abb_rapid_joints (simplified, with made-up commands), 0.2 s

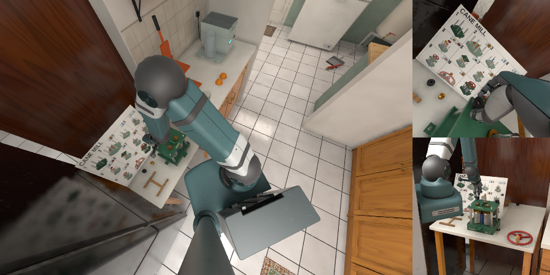R joints -42 37 129 -23 0, 395 327 187, 0 0 -100, 74 67 0, 18, tips 14 24 125, 17 71 125, 7 43 74. Torso joints 858. Base. Camera -2 151 929, 41 -15 -90, -35 -94 0
MoveAbsJ [-42.4,36.9,129.3,-23.2,0.0], v10, fine, tool0;
g_MoveTo 18.2;
Set_thumb [13.9,23.9,124.6];
Set_index [17.4,70.9,125.3];
Set_middle [6.6,43.4,74.0];
Set_torso [858.3];
Set_base [0.0,0.0,0.0];

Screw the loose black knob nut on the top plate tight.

g_MoveTo 9.1;
Set_thumb [-2.5,31.5,124.6];
Set_index [32.2,63.8,125.3];
Set_middle [6.6,43.3,73.7];
Set_base [-0.1,0.0,0.0];
